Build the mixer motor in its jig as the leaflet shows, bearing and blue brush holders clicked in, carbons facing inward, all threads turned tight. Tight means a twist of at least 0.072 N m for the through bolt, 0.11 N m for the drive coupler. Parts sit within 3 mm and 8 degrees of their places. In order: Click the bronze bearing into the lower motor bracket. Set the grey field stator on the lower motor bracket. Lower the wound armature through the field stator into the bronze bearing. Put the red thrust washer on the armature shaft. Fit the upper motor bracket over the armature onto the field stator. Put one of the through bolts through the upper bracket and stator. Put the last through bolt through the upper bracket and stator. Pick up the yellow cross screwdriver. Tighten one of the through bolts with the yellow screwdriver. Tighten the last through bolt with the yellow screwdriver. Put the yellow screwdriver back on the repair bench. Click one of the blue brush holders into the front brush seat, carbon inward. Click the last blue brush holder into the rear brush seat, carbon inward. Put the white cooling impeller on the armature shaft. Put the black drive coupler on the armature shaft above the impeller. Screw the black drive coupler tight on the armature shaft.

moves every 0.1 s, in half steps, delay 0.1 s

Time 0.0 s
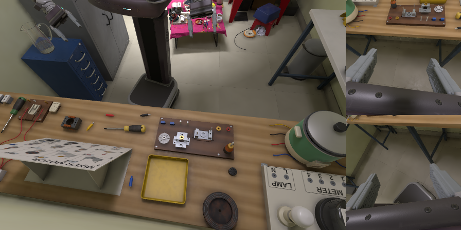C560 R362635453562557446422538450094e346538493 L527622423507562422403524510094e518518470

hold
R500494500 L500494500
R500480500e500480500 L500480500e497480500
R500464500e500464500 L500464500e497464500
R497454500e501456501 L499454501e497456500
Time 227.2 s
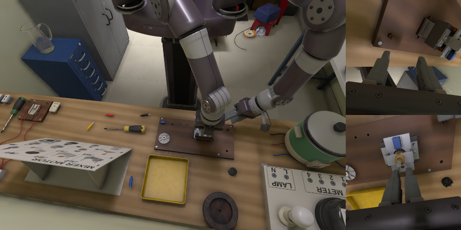C560 R525655317501600499599499486012e495553363 L551667340444583504417445487049e580550345

R500498503
R499490501500500500518
R496468504500502500500
R484456510500514500500
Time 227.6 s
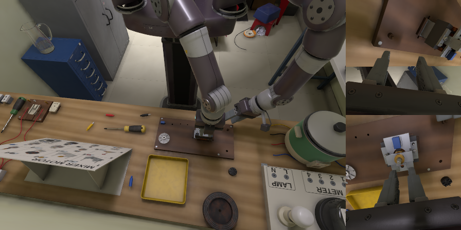C560 R525652318501600499599499485030e495551364 L551667340444583504417445486049e580550345

R454474525500544500500
R424498540500572500500
R413510545500584500500
R411514547500586500500
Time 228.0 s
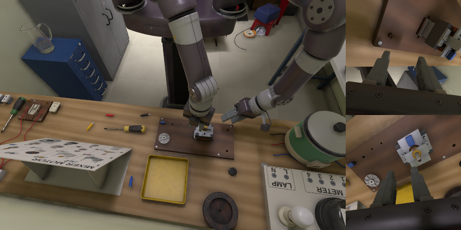C560 R514649323501600498586498448030e491542365 L551667340444583504417445487049e580550345

R410516548501586501500
R411516549501586501500
R411518549501588501500
R416520545500584500500
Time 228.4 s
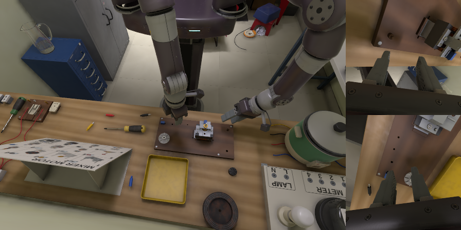C560 R492654335501600499527499404030e479535365 L551667340444583504417445487049e581550345

R426530538500572500500
R443540530501554501500
R470544518501528501500
R490538507500510500500
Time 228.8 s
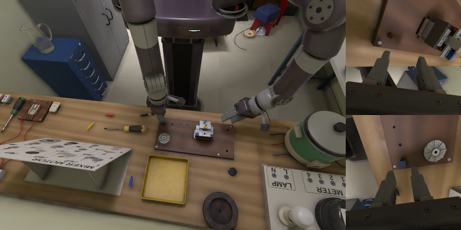C560 R480663341501600499486500401030e473540363 L551667340444583504417445487049e581550345

R497520503
hold
hold
hold
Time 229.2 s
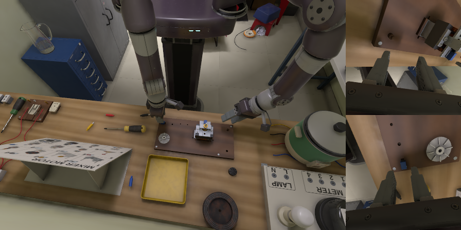C560 R480666341501600499485499401030e473542362 L551667340444583504417445487049e581550345

R499524501
R499548501499498501500
R499550501
R500540500
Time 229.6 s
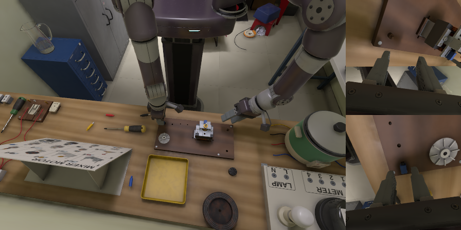C560 R480674341500600499485499401030e474550361 L551667340444583504417445486049e581550345

R499520501
hold
hold
hold
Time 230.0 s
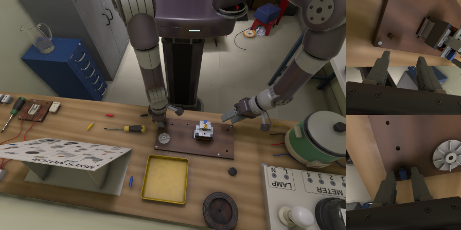C560 R480676341500600499486499401030e474553360 L551667340444583504417445487049e581550345

R499500501499500499470
hold
hold
hold
